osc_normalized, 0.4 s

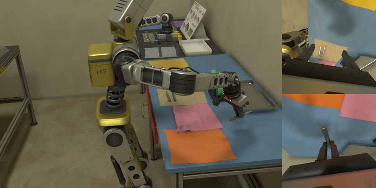R 536 -251 966, 35 16 -92, -42 91 0, 13. L 310 346 1063, 0 -25 -97, 100 3 -1, 90. Base. Camera 41 -1479 1713, 4 90 -44, 100 -8 -6

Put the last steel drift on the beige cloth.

[-0.335, 0.380, 0.057, 0.021, -0.022, 0.406, 1.00, 0.000, 0.000, 0.000, 0.000, 0.000, 0.000, -0.63, 0.000, 0.000, 0.000]
